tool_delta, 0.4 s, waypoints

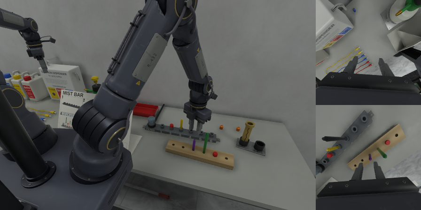R 153 465 544, 0 100 0, 59 0 -81, 32. L -654 276 876, 0 100 0, 54 -1 -84, 63. Base. Camera 613, -1 52 85, 100 3 0

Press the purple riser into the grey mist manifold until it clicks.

R497508522500500503500 L501500500 B500500500
